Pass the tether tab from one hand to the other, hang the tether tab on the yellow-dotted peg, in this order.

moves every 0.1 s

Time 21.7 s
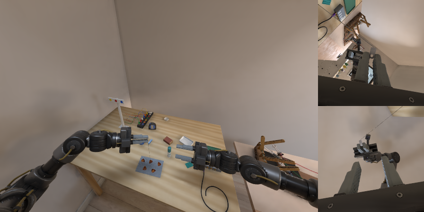C532 R518615328403503525492591458040e632598270 L482608342595521524509411544009e375620288

R504501499 L463496532497489505500
L458495536496487506500
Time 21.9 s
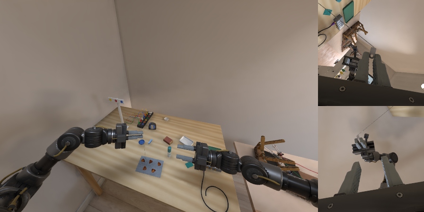C532 R518615328403503525492591459040e633597270 L474607349592525531508412547009e371616288

L457495537496486505500
L456495539495485504500
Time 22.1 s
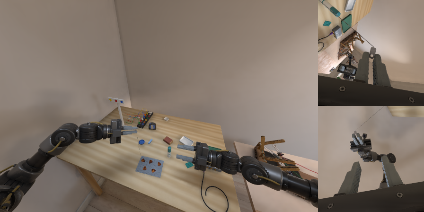C532 R518615328403503525492591458040e633597270 L465606356587529539506414550009e367611287

L456495538494485503500
L455494539494484501500
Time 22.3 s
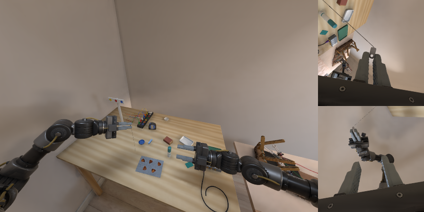C532 R518615328403503525492591458040e633597270 L456605364582533547502416555009e364607287

L456495538493484500500
L457496538492483499500
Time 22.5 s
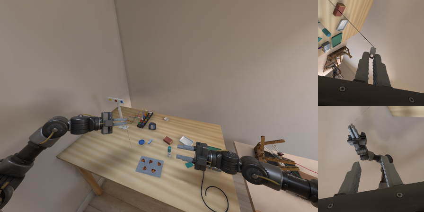C532 R518615328403503525492591458040e633597270 L447604372577535554495419559009e362604287

L457495539492483497500
L457495539492482495500
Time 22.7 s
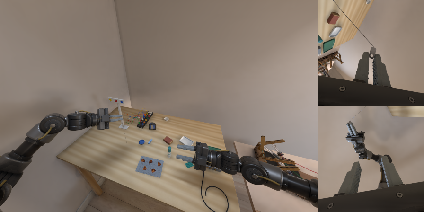C532 R518615328403503525492591458040e633597270 L438603380571536561486423562009e361602288

L457495539492482493500
L458494538492481492500
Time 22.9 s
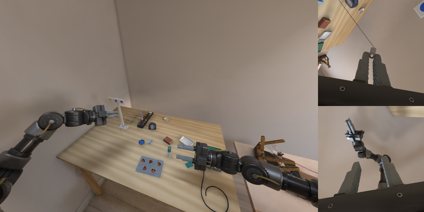C532 R518615328403503525492591458040e633597270 L429602388565536567474428564009e361601289

L459495539491481490500
L460495539491481488500
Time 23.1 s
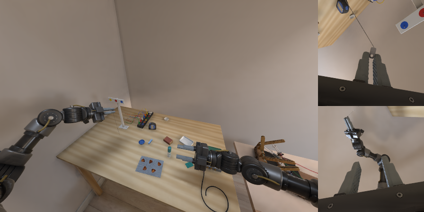C532 R518615328403503525492591458040e633597270 L421601396558536573461434564009e362600291

L462496539490481486500
L462496539490479484500
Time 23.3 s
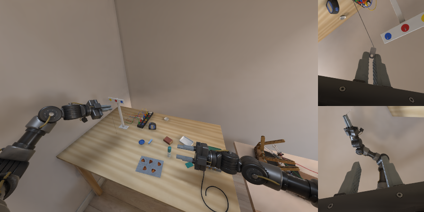C532 R518615328403503525492591458040e633597270 L413600404552536577446444563009e363599294

L464497539490479482500
L467499538490480480500
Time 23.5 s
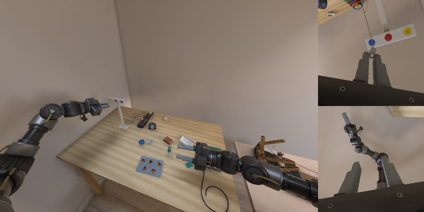C532 R518615328403503525492591458040e633597270 L406600411545535582431456557009e366599297

L471499538490481479500
L475500536490482480500
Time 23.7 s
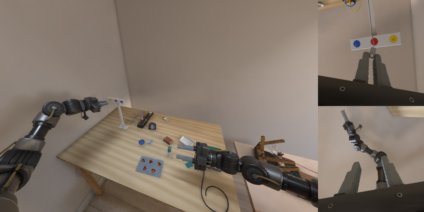C532 R518615328403503525492591458040e633597270 L400600419540535585419471550009e369598302

L480501532492484482500
L484501528493486484500
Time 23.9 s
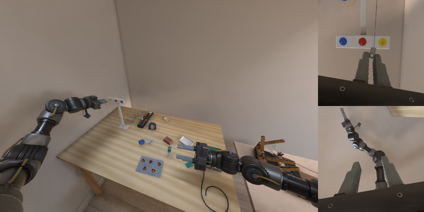C532 R518615328403503525492591458040e633597270 L396600425535535587411484543009e373597306

L488502523494489487500
R500499499 L492501518496492490500
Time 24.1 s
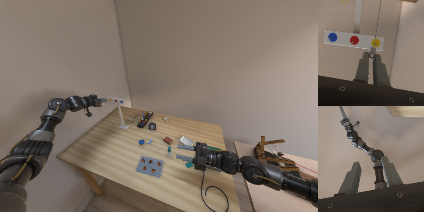C532 R518615328403503525492591458040e633597270 L394600430532536588407494537009e376596310

L495502514497494493500
L498501510498496496500
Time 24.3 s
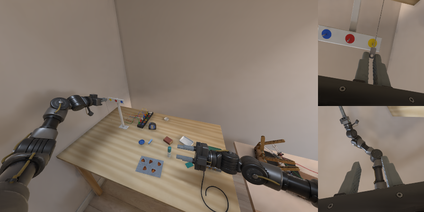C532 R518615328403503525492591458040e633597270 L393601432531536588406499533009e378594312

L499501506
hold
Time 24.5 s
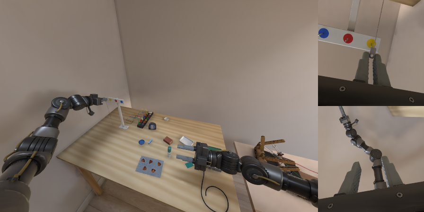C532 R518615328403503525492591458040e633597270 L393601433530536588405500533009e379594313

hold
hold
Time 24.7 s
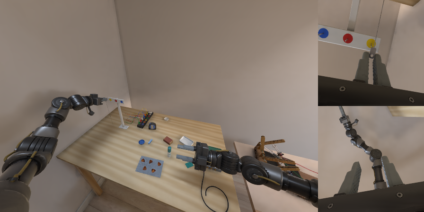C532 R518615328403503525492591458040e633597270 L393601433530536588405500533009e379594313

hold
hold
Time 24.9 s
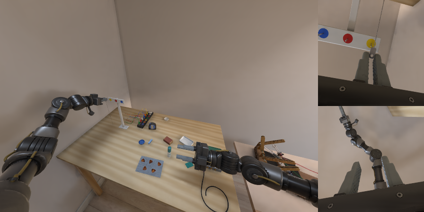C532 R518615328403503525492591458040e633597270 L393601433530536588405500533009e379594313

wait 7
L500500500
L501501502
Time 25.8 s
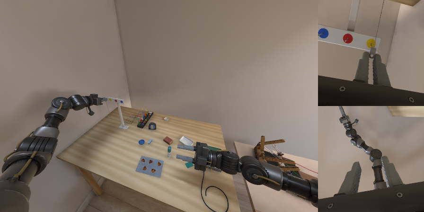C532 R518615328403503525492591458040e633597270 L393601433530536588405500533009e379594313

L502503504
L504506506500500499500
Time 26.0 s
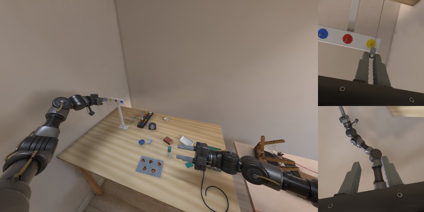C532 R518615328403503525492591458040e633597270 L393602434530536588405499533009e380593314

L504507508
L505506509
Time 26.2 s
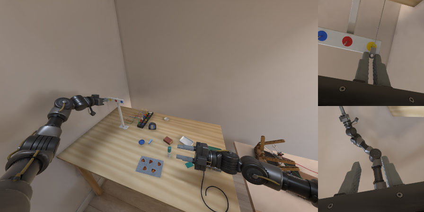C532 R518615328403503525492591458040e633597270 L394603436531536588405500533009e381593315

L503504508
L503503506
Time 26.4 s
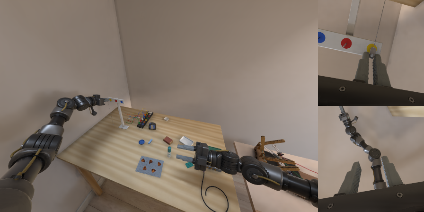C532 R518615328403503525492591458040e633597270 L395604437531536588406500533009e383593316

L501502504
L501500502
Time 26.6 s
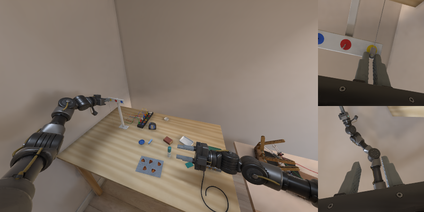C532 R518615328403503525492591458040e633597270 L395605438531536588406500533009e384592317

L500500501
hold
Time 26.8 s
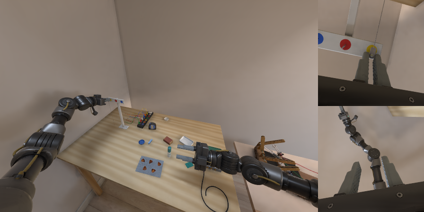C532 R518615328403503525492591458040e633597270 L395605439531536588405500533009e384592317

hold
hold
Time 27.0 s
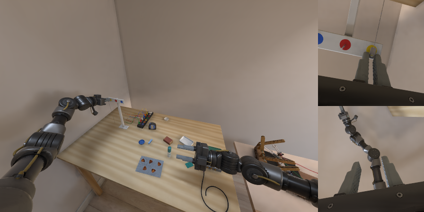C532 R518615328403503525492591458040e633597270 L395605439531536588405500533009e384592318

hold
hold
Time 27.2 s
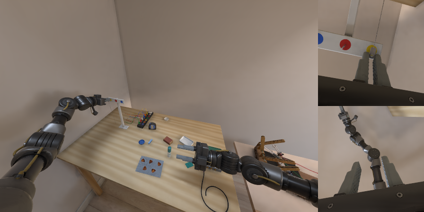C532 R518615328403503525492591458040e633597270 L395605439531536588405500533009e384592318

hold
hold
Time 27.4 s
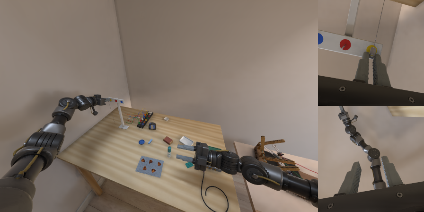C532 R518615328403503525492591458040e633597270 L395605439531536588405500533009e384592318

hold
hold
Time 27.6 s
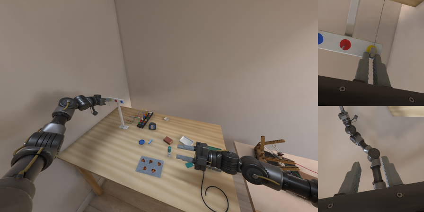C532 R518615328403503525492591458040e633597270 L395605439530536588405500533009e384592318

hold
L500500500
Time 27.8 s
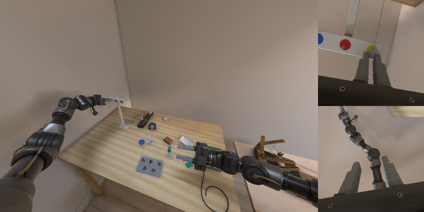C532 R518615328403503525492591458040e633597270 L395605439530536588405500533009e384592318

L501501501
L501501502
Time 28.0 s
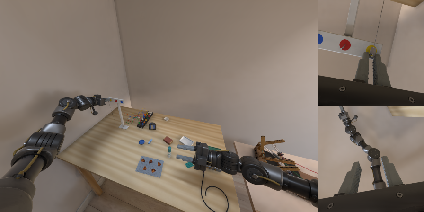C532 R518615328403503525492591458040e633597270 L395605439530536588405500533009e384592318

L501501502
L501501502
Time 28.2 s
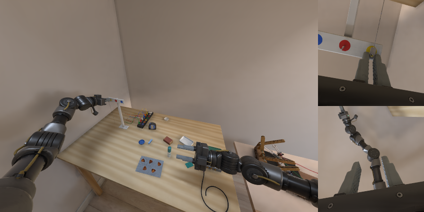C532 R518615328403503525492591458040e633597270 L395605439530536588405500533009e384591318

L501501503
L501501503
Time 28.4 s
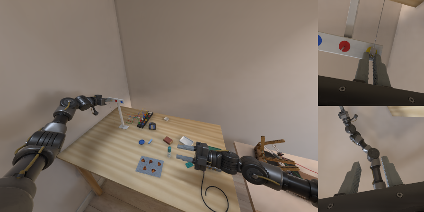C532 R518615328403503525492591458040e633597270 L395605440530536588405500533009e385591319

L501500503
L502501502
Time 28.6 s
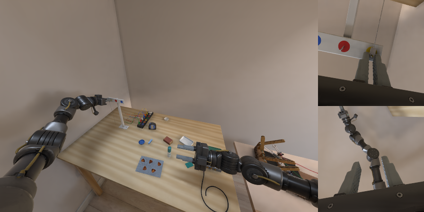C532 R518615328403503525492591458040e633597270 L396605441531536588405500533009e385591319

L501501502
hold
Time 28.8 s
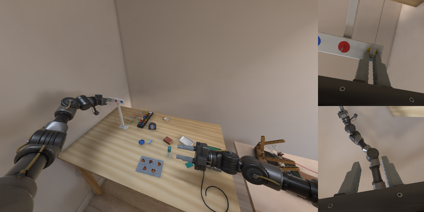C532 R518615328403503525492591458040e633597270 L396606441531536588405500533009e386590319

hold
hold
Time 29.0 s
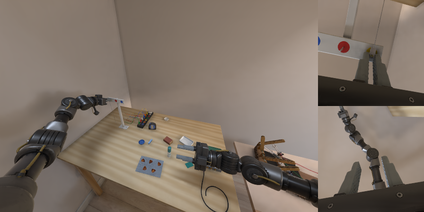C532 R518615328403503525492591458040e633597270 L396606441531536588405500533009e386590320

hold
hold
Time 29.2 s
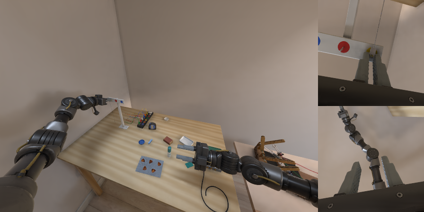C532 R518615328403503525492591458040e633597270 L396606441531536588405500533009e386590320

hold
hold
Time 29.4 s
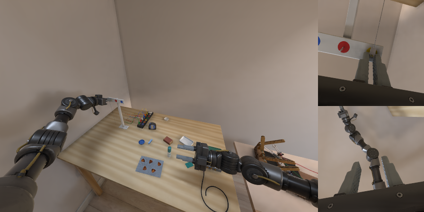C532 R518615328403503525492591458040e633597270 L396606441531536588405500533009e386590320

hold
hold
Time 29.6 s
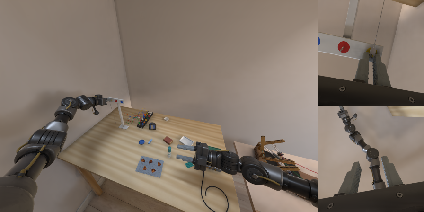C532 R518615328403503525492591458040e633597270 L396606441530536588405500533009e386590320

L500500500500500500517
hold
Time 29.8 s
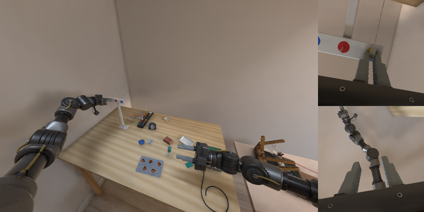C532 R518615328403503525492591458040e633597270 L396606441530536588405500533016e386590320

hold
hold
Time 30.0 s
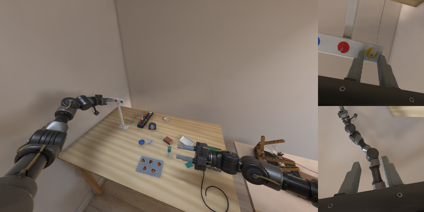C532 R518615328403503525492591458040e633597270 L396606441530536588405500533026e386590319

hold
L500499498
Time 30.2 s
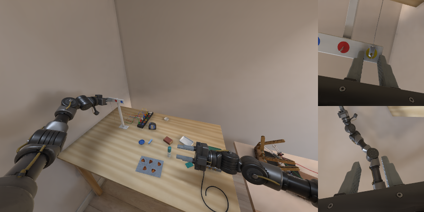C532 R518615328403503525492591458040e633597270 L396606441531536588405500533026e386590320

L499498496
L496496489
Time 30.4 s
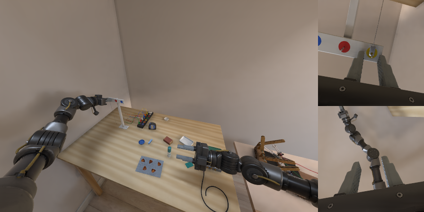C532 R518615328403503525492591458040e633597270 L396605440530536588405500533026e385591319

R500500500 L493493481500500500519
L490492472
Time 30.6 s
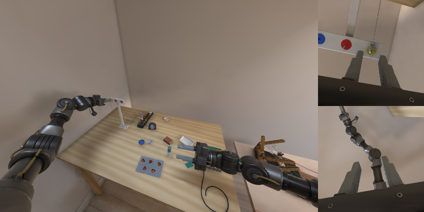C532 R518615328403503525492591458040e633597269 L394604435530536588405500532038e382593316

L488491465500500500539
L487492462
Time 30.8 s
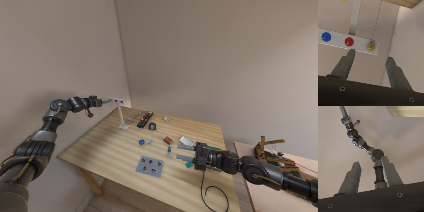C532 R518615328403503525492591458040e633597270 L391602428530536588405500532066e377597310

L487493462
L489495467
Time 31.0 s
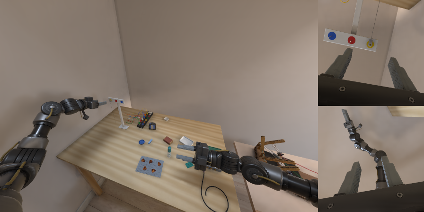C532 R518615328403503525492591458040e633597270 L389601421530536588405500532069e372599304

L492497474
L495499483
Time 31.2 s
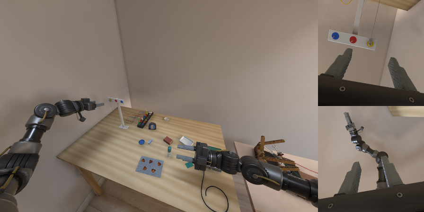C532 R518615328403503525492591458040e633597270 L387600416530536588405500532069e369600300

L497500491
L499500496
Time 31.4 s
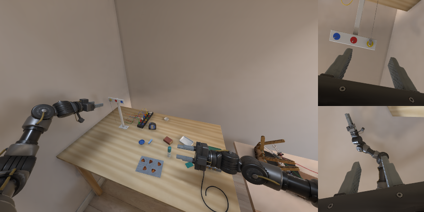C532 R518615328403503525492591458040e633597270 L387601415530536588405500532069e367601297

hold
hold
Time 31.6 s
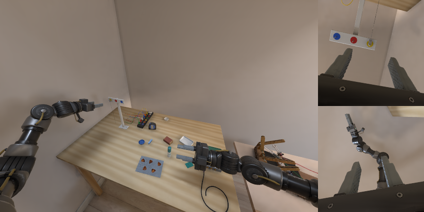C532 R518615328403503525492591458040e633597270 L387601414530536588405500532069e367601297

hold
hold
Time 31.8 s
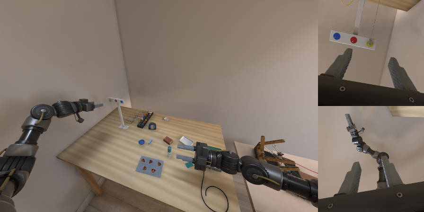C532 R518615328403503525492591458040e633597270 L387600414530536588405500532069e367601297

hold
hold
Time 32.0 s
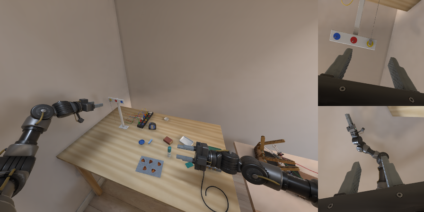C532 R518615328403503525492591458040e633597270 L387600414530536588405500532069e367601297

hold
hold
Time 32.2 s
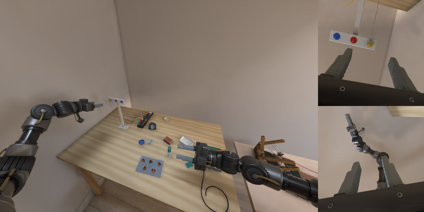C532 R518615328403503525492591458040e633597270 L387600414530536588405500532069e367601297

hold
hold
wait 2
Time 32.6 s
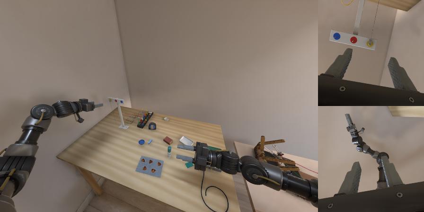C532 R518615328403503525492591458040e633597270 L387600414530536588405500532069e367601297

hold
hold
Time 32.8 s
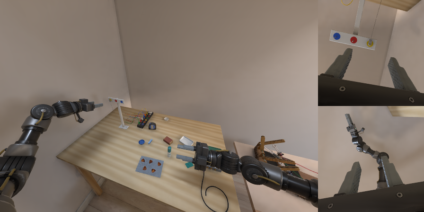C532 R518615328403503525492591458040e633597270 L387600414530536588405500532069e367601297

hold
hold
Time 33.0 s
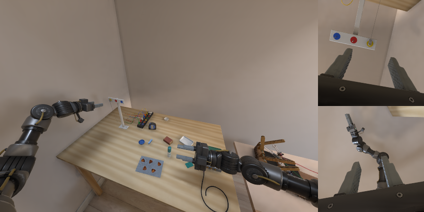C532 R518615328403503525492591458040e633597270 L387600414530536588405500532069e367601297

hold
hold
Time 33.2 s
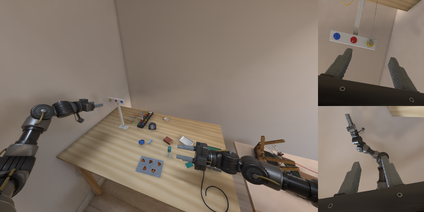C532 R518615328403503525492591458040e633597270 L387600414530536588405500532069e367601297

hold
hold
